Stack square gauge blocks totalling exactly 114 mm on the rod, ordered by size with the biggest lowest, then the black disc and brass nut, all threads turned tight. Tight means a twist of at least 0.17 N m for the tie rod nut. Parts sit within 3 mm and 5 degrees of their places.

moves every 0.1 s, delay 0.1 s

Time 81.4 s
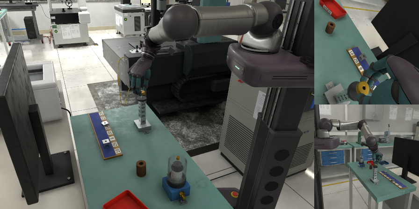C528 R485605481500600500441500420017t515531624i524565625m506562625r490543556l478542551e517526425

R501508501t502521493m500491496
hold
Rt502519493
Rt501518494m500492497
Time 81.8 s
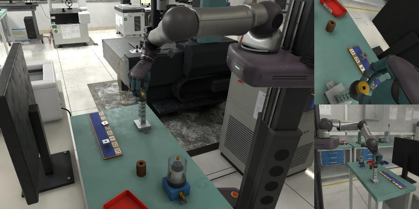C528 R484607481500600500441500420017t515531624i524565625m506562625r490543556l478542551e517527425

hold
Rm500493497
Ri499489497
R501500501500504500500t501517495i499490497e501503497
R501499501500511500500
R502499501500525500500
R502499501500542500500e516482474
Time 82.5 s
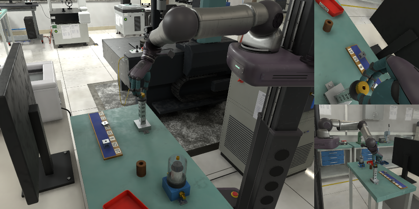C528 R485607481500600500435500424017t515531624i524565625m507562625r490543556l478542551e517527424

R502499501500556500500
R502499501500563500500
R502499500500565500500t502516494i498491497e539468455
R502499500500566500500t502516495m499494498
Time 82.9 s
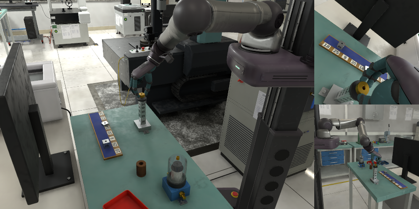C528 R485607481500600500403500474017t515530624i524564625m507562625r490543556l478542551e523520416

R503499500500564500500t503517495
R503499500501560501500t503520494i498491497m499493497
R502500500501555500500t504521493i498490497m500492497
R502500500501550500500i498489497
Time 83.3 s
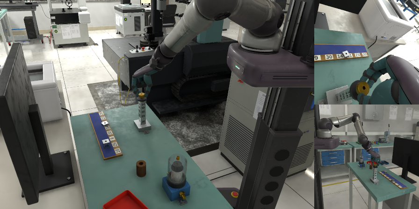C528 R485607481500600499410501543017t515531624i524564625m506562625r490543556l478542551e536508405

R501499501501546500500t503520493
R501499500501542500500e488439556
R500498500501542500500
R500499500501544500500
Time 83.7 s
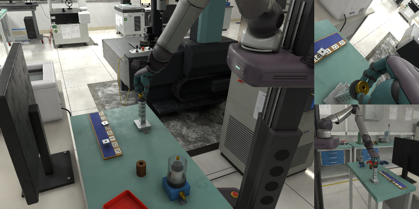C528 R486608480499600500444500583017t516531624i524565625m506561625r490543556l478542551e537488415

R500499500500549499500t502519493e478478562
R500499500500554499500e474488567
R500499500499558499500e470496573
R499499500499560500500e469506577
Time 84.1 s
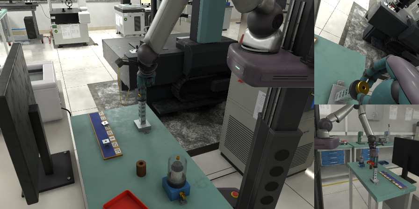C528 R486608480500600501496499600017t515531624i524564625m506561625r490543556l478542551e530479434

R499499500499561500500e470514579
R499499501499561500500e474520579
R499499501499555500500e480522570
R499499501499544500500e487520556
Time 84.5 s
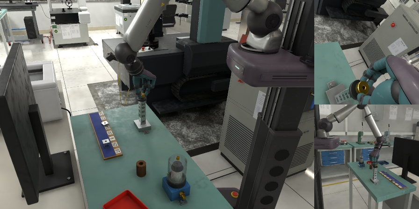C528 R485608479500600501560500580017t515531624i524565625m506561625r490543556l478542551e520481458

R500499502499530500500
hold
R501499502500507500500
hold
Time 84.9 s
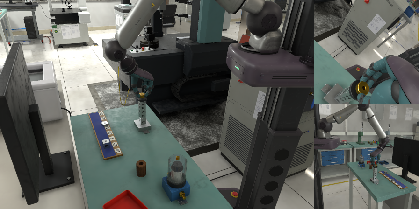C528 R485608479500600500583500556017t515531624i524564625m506562625r490543556l478542551e517486472

hold
hold
R502500504t502515496i499492498m500494498e499502509
R504502506t501505499i500497499m500498499e500502513
R505502507t500499500i500501500m500501500e500502515
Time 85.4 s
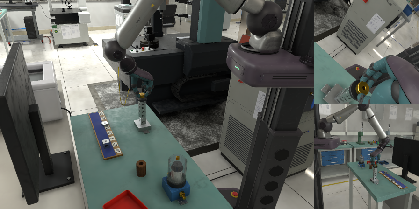C528 R485608480500600501583500556017t515530624i524564625m506561625r490543556l478542551e516486472

R506502508t500498500i500504500m500504500e501502514
R507501512t501497499i500507500m500506500e502502518
R507501515t502495499i500508500m500510500r500498503l501498502e503502522
R508500517r500498506l500499503
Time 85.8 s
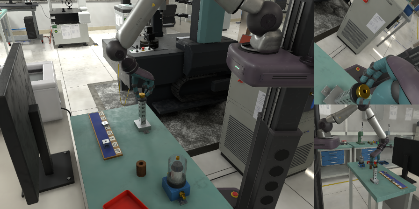C528 R486608481500600500583500555028t513522625i524567625m506564625r490543556l478542551e517487477

R510500516t504502499r500499505l500499504
R512500512r500499503l500499503
R515500507t502508499r500500502l501497504
R516500501t499510500r500500502l501498503
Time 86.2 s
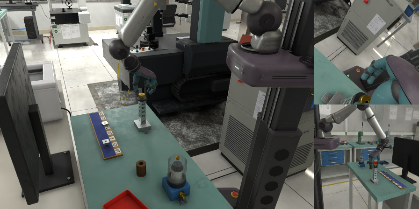C528 R488608486500600500583500555044t517514624i524572625m506572625r490541561l478541555e518486483

R516500496t496510500r500500502l501499503
R513500490t494509500r500500502
R509500485t491506499r500500502
R502501483499499500500t490501500r500500502l500501501
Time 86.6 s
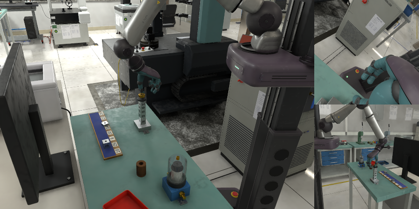C528 R492608487500600501584500555034t523523624i524572625m506572625r490541564l479538558e519484483

R496501483t490495500
R491501487t492490501
R487501492t495487502
R485501498t500485503
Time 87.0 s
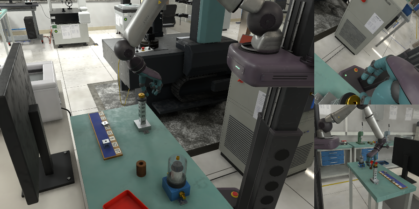C528 R493608483500600500584500555024t512533622i524572625m506572625r490541566l479539559e518485481

R486501504t503486502
R490500510t507490502
R495499514t509495501
R501500515t507500501
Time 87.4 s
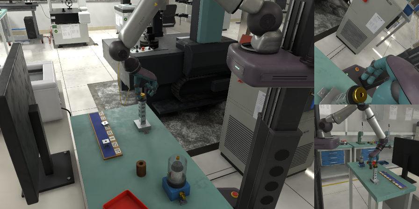C528 R488608482500600500583500555042t509515624i524572625m506572625r490541566l479539559e517487481

R506500514t506504500
R510500510t503506500
R514499506t501508499
R515499500t499508499
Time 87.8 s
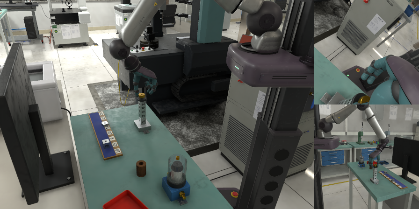C528 R488608486500600500583500555044t518513625i524572625m506572625r490541566l479539559e518486483

R515499495t496509499
R512500489t494509499
R509500485t491506499
R503500483t489502499
